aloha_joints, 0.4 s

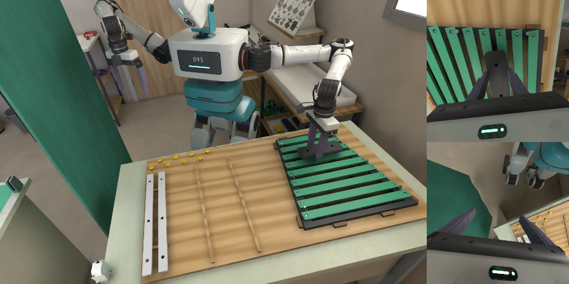R joints -11 130 39 124 -45 85 -130, 311 -250 266, 0 0 -100, 0 100 0, 128. L joints 87 114 -90 120 -90 88 -48, 245 519 70, 0 0 -100, -82 -58 0, 53. Torso joints 261. Base. Camera 1015 508 724, -67 -38 -64, -41 91 -10
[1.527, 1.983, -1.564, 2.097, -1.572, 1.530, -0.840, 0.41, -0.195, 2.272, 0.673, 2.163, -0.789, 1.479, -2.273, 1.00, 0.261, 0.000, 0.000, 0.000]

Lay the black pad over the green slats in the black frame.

[1.514, 1.981, -1.588, 2.096, -1.586, 1.496, -0.839, 0.34, -0.195, 2.272, 0.673, 2.163, -0.789, 1.479, -2.273, 1.00, 0.261, 0.000, 0.000, 0.000]
